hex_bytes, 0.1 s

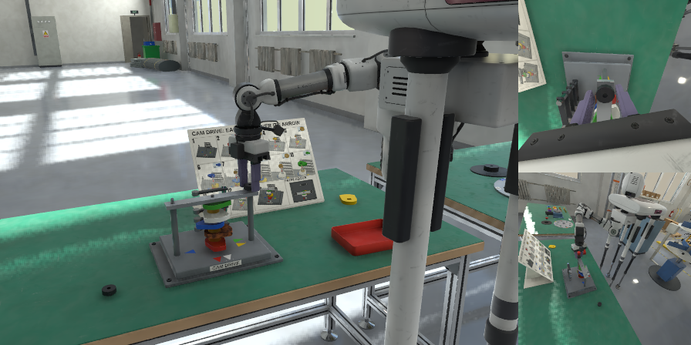R -33 377 1081, 0 100 -1, 62 -1 -79, 39. Base. Camera 1383, -1 30 95, 100 2 0

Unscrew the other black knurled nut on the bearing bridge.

80280180780180780BDC4800800800
